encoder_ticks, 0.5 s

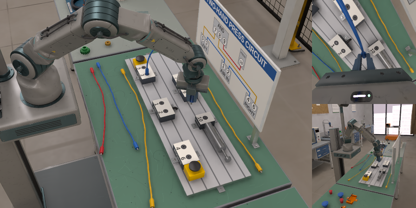R joints 47 47 34 95 -22 44 -64, 586 -188 951, 10 13 -99, 85 -53 1, 14. Torso joints 589. Camera 132 -1070 1928, 23 66 -72, 94 -33 0
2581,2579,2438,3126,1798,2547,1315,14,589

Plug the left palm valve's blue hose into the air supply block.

2693,2541,2509,3346,1917,2285,1383,0,589
